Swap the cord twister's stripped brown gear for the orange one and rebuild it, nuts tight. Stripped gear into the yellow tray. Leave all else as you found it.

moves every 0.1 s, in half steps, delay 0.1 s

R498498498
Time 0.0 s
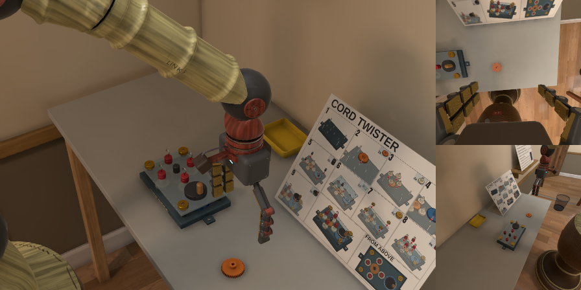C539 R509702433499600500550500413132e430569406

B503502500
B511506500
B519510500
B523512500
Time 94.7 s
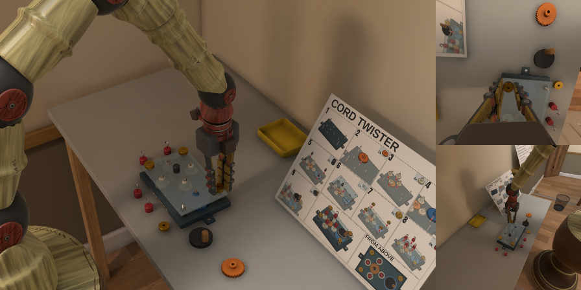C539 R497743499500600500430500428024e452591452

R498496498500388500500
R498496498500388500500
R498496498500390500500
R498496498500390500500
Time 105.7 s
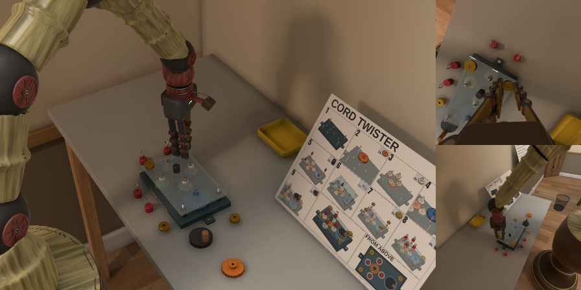C539 R475744535500600500533500594024e440598471

R494494497500390500500
R495494497500390500500
R495494497500404500500
R495494495500426500510
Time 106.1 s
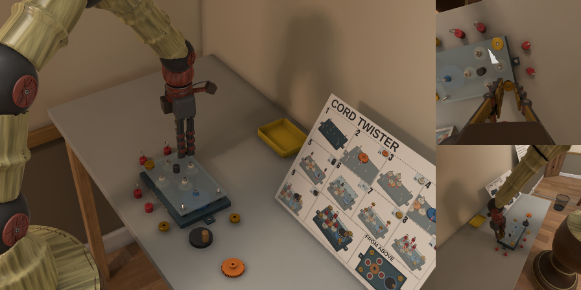C539 R475744536500600500453500589024e440598471

R495494495500460500508
R495494495500494500500
R495494495500532502500
R500496498500560502500
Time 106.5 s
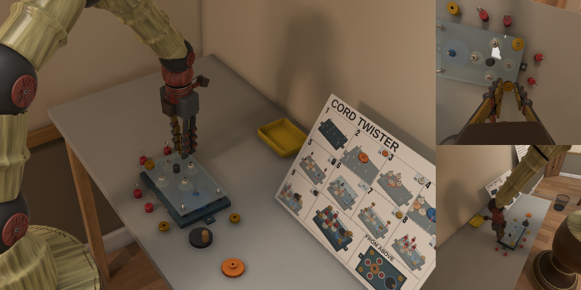C539 R474744535500600500427500569029e440597471

R502498498500584502500
R502498498500600502500
R499498496500608500500
R499496496500608500500
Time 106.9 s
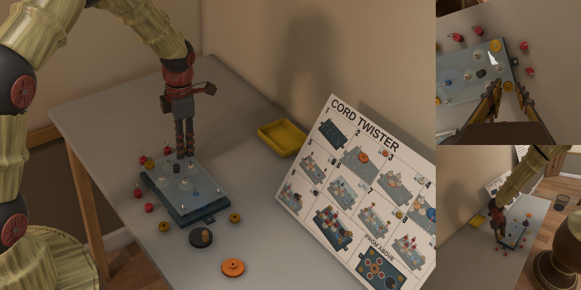C539 R474744535499600500477499597032e440598471

R498496498500608502500
R500496498500608502500
R500498498500608500500
R499498496500608500500
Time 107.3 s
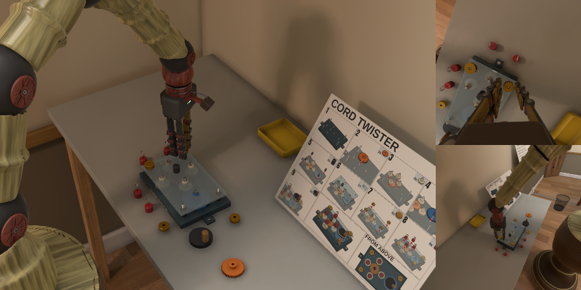C539 R474744535500600500554500584032e440598471

R497496496500610502500
R500496498500610502500
R500496498500608502500
R499496496500608500500
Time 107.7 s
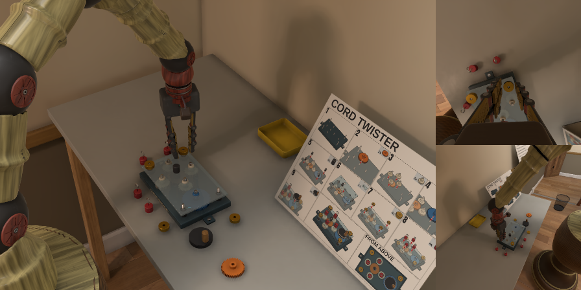C539 R474744536500600500598500518032e440598471

R499496496500608500500
R498496498502608502500
R498498498502608502500
R499496496500608502500
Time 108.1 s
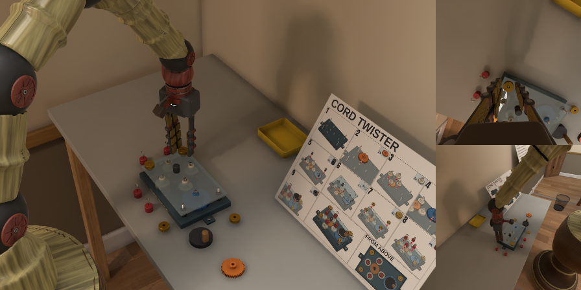C539 R474744536500600500581500442032e440598471

R499496496500608502500
R500496498500608500500
R500498498500608500500
R498496498500608502500
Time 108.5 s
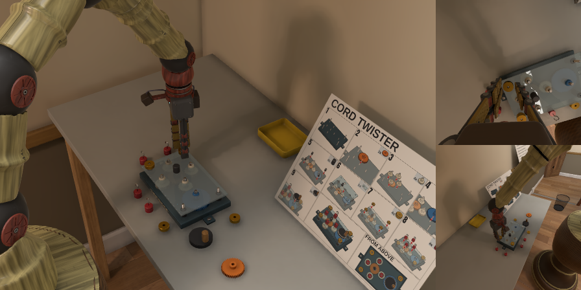C539 R474744535500600500514500401032e440598471

R497496496500608502500
R499496496500608500500
R500496498502608500500
R500496498502608502500
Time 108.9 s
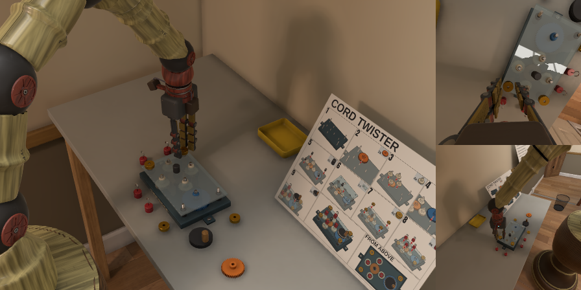C539 R474744535500600500439500421032e440598471

R499496496500608502500
R500498498500606502500
R498498498500594500500
R499496496500574500500
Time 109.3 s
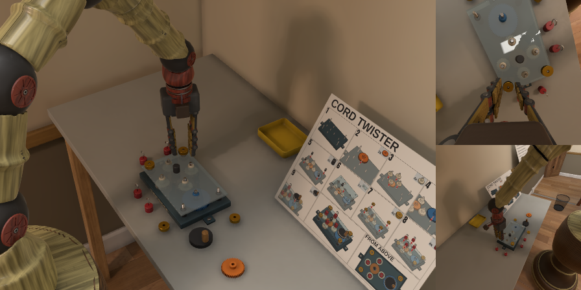C539 R474744535499600500401499489032e440598471

R499496496500542500500
hold
hold
R498496498500500500468
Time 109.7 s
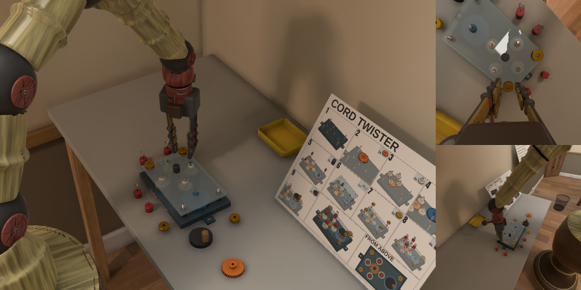C539 R474744535500600500403500524032e440598471

hold
hold
hold
hold
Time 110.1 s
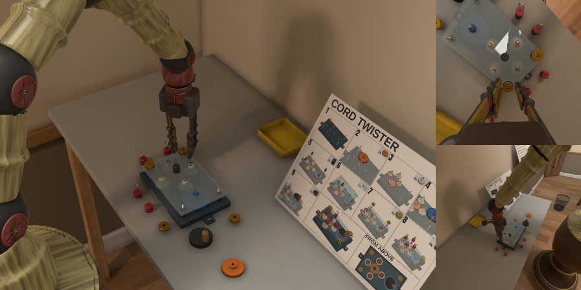C539 R474744535500600500403500524032e440598471

hold
hold
hold
hold
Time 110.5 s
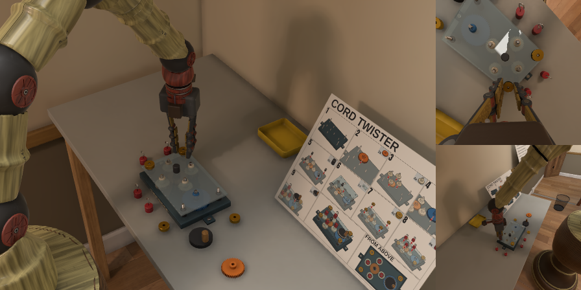C539 R474744535500600500403500524024e440598471

hold
R500496498502470500500
R500496498502438500500
R500496498500414498500
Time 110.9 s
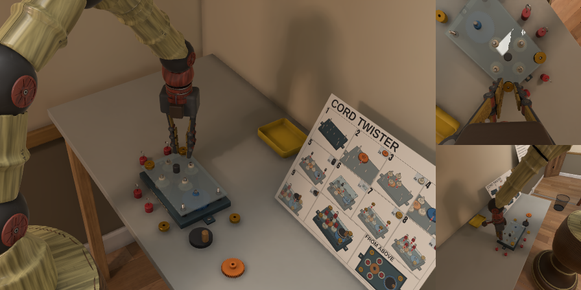C539 R474744535500600500400500510024e440598471

R498496498500400498500
R498496498500392498500
R498496498502392500500
R498496498502392500500
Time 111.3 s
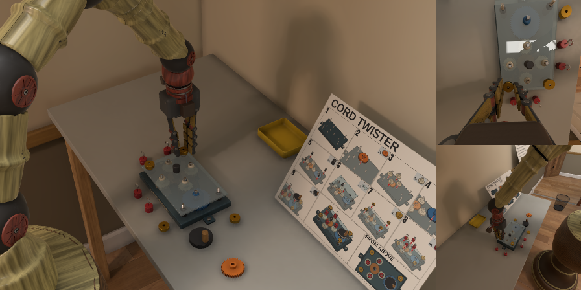C539 R475744535500600500420500440024e440598471

R498496498502390498500
R498496498500390498500
R498496498500392498500
R498496498500392500500
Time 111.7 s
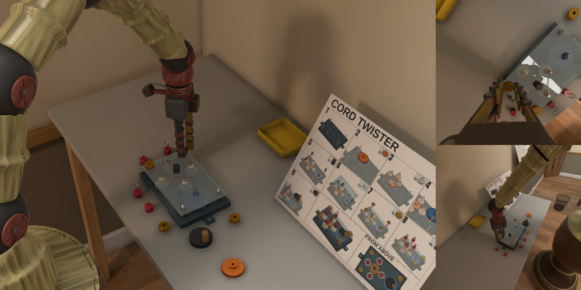C539 R475744535500600500489500401024e440598471

R498496498500390500500
R498496498500390500500
R498496498500392500500
R497496496500392498500
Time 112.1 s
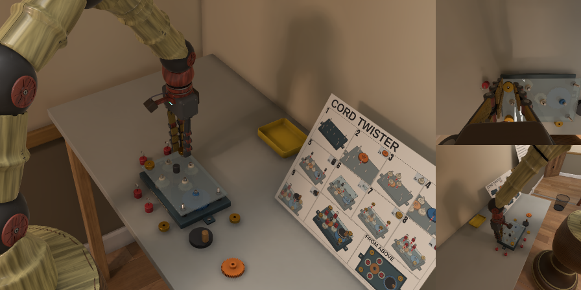C539 R475744535500600500564500423024e440598471

R497496496500390498500
R497496496500390498500
R497496496500392498500
R497496496500392498500
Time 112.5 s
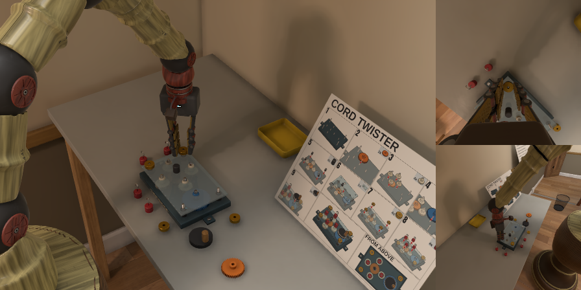C539 R475744536499600500600501494024e440598471

R497496496500390498500
R497496496500390498500
R497496496500390498500
R497494496500392498500
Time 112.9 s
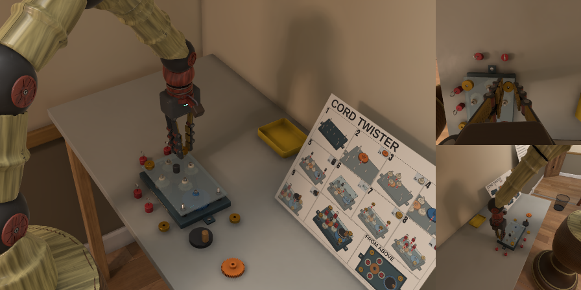C539 R475744536499600500573501568024e440598471

R497494496502392498500
R497494496502390498500
R497494496502390498500
R499494496500390498500
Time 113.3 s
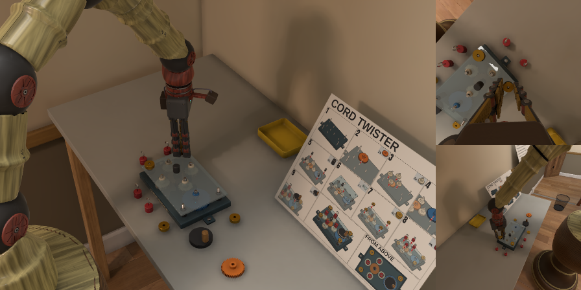C539 R474744536500600500501500600024e440598471

R499494496500394498500
R499494496500408498500
R500494498500426500510
R500494498500460500508
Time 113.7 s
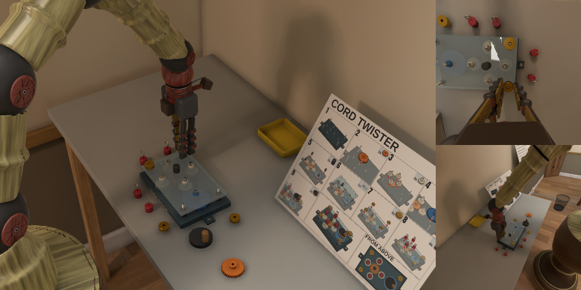C539 R474744535500600500434500575024e440598470

R500494498500496500500
R500494498500532500500
R500496498500560500500
R497496496500584500500
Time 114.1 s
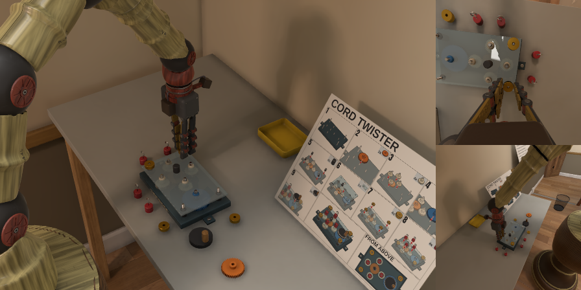C539 R474743536500600500438500579029e440598471

R497498496500600500500
R500496498500606500500
R500496498500608502500
R500496498502608502500
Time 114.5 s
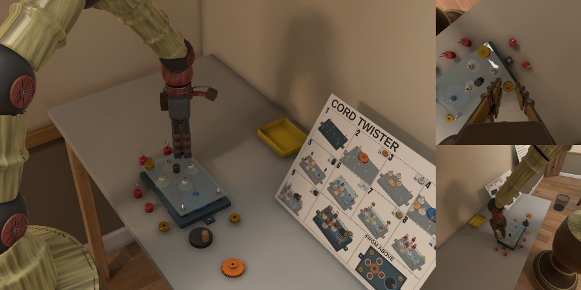C539 R474744536500600500507500600032e440598471

R499498496500608500500
R499496496500608500500
R500496498500610502500
R500496498500610502500
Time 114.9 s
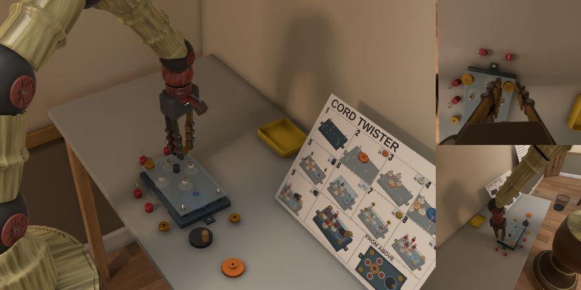C539 R474744536500600500577500564032e440598471

R499496496500608500500
R497496496500608500500
R497496496502608502500
R500496498502608502500
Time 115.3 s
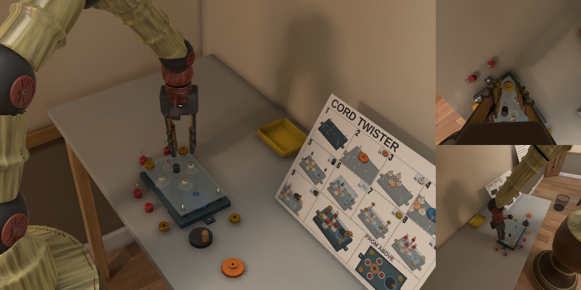C539 R474744535500600500599500488032e440598471

R500496498500608502500
R500498498500608502500
R500498498500608500500
R499496496500608500500
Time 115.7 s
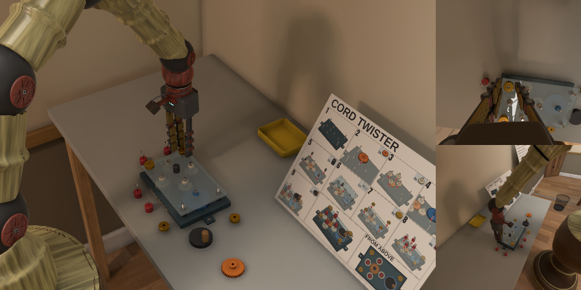C539 R474744535500600500560500420032e440598471

R498494498500608502500
R497496496500608502500
R499498496500608502500
R500498498502608500500
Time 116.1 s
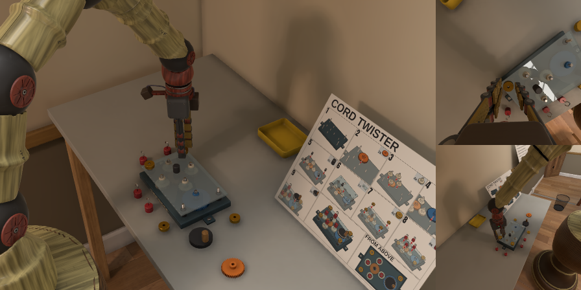C539 R474744535500600500484500401032e440598471

R500496498502608500500
R497496496500608502500
R499496496500608502500
R500496498500608500500
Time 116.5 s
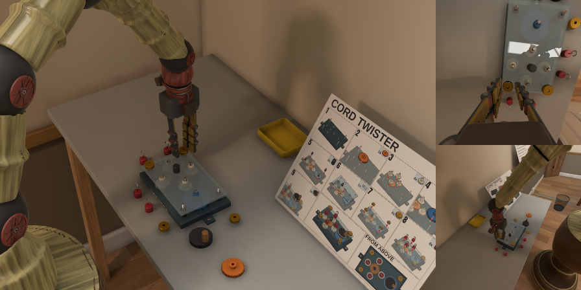C539 R474744535500600500418500443032e440598471

R500496498500606500500
R498496498502594500500
R500496498502574500500
R499496496500542502500
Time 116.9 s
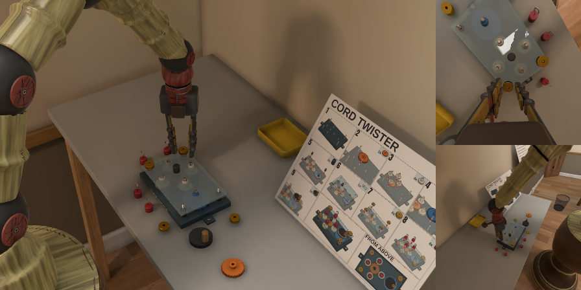C539 R474744535500600500401500512032e440598471

hold
R500496498500502500500
R500496498500500498468
hold
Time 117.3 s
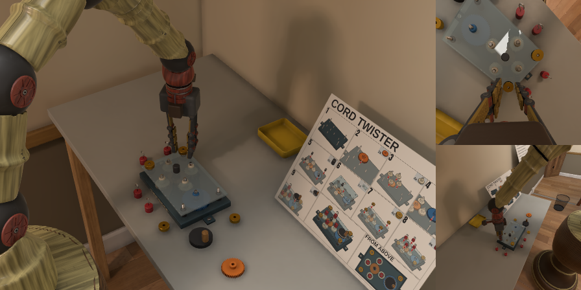C539 R475744535500600500403500524032e440598471

hold
hold
hold
hold
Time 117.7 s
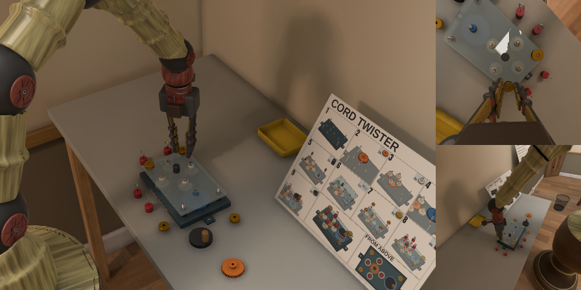C539 R474744535500600500403500524025e440598471

hold
hold
hold
hold
R500496498502470500500
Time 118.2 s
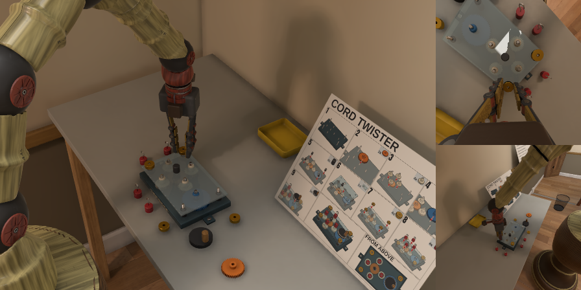C539 R474744535500600500403500524024e440598471

R500496498500438500500
R500496498500414500500
R500496498500400500500
R500496498500394498500
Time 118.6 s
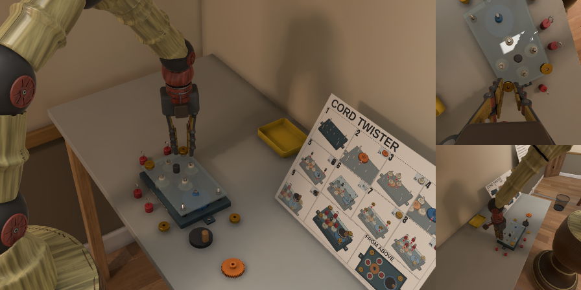C539 R474744535500600500403500476024e440598471

R498496498502392498500
R498496498502390498500
R498496498500390498500
R498496498500392498500
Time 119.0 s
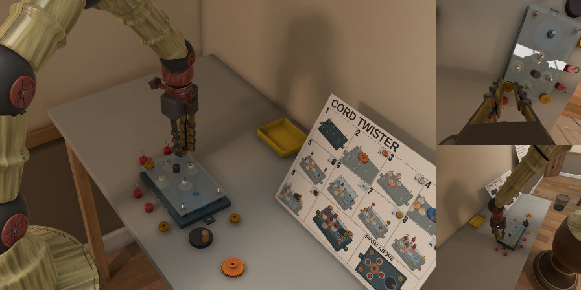C539 R474744535500600500451500413024e440598471

R498496498500392500500
R498496498500390500500
R498496498500390500500
R498496498500392500500
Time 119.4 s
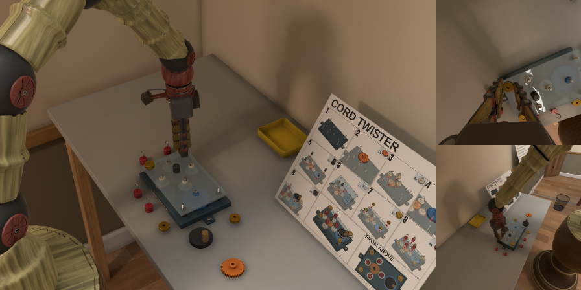C539 R475744535500600500529500404024e440598471

R498496498500392498500
R498496498500390498500
R498496498500390498500
R498496498500392498500
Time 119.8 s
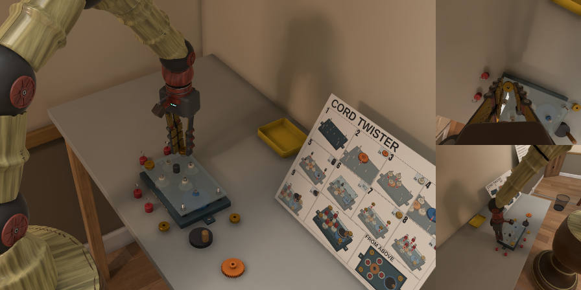C539 R475744535500600500589500455024e440598470

R497494496500392498500
R497494496500390498500
R497494496500390498500
R497494496500392498500
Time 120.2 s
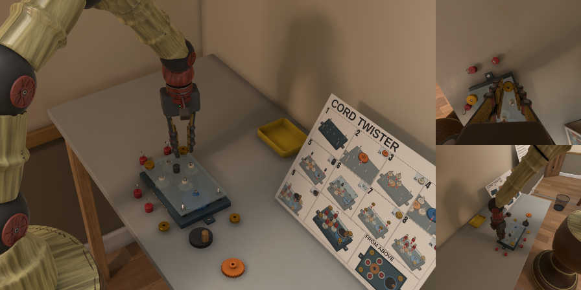C539 R475744536500600500594500534024e440598470

R497494496500392498500
R497494496500390498500
R497494496500390498500
R497494496500392498500
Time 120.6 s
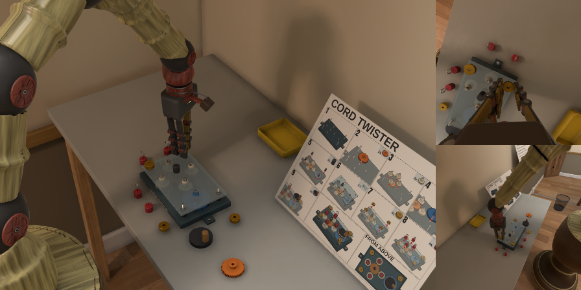C539 R475744536500600500540500592024e440598470

R497494496500392498500
R497494496500390498500
R497494496500392500500
R499494496500406500500
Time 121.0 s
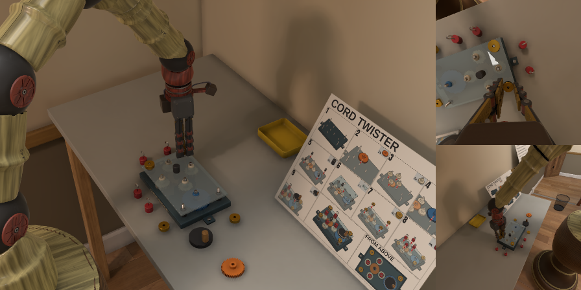C539 R474744536500600500461500592024e440598470

R499494496500428500510
R499494496500462500508
R499494496500496500500
R499494496500530500500
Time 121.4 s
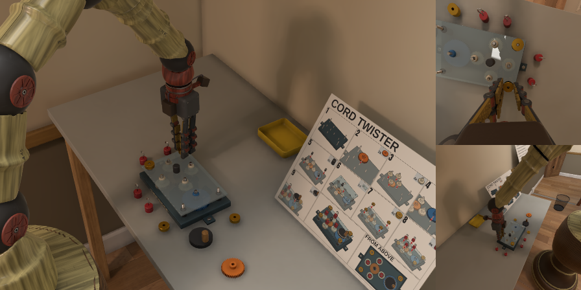C539 R474743535500600500427500568026e440598470

R500496498500560500500
R500498498500584500500
R498498498502600500500
R498496498502608500500
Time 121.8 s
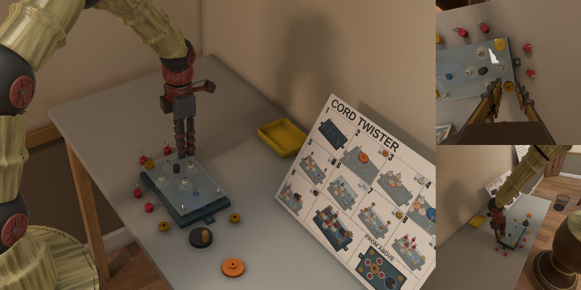C539 R474743535500600500467500594032e440598470

R500496498500608502500
R500496498500608502500
R500498498500608502500
R499496496500608500500
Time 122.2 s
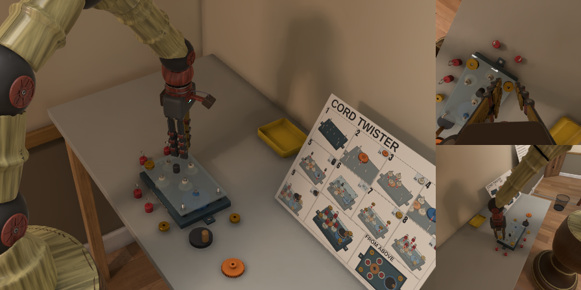C539 R474743536500600500546500589032e440598470

R499496496500608500500
R498496498500608502500
R498496498502608502500
R500496498500610500500
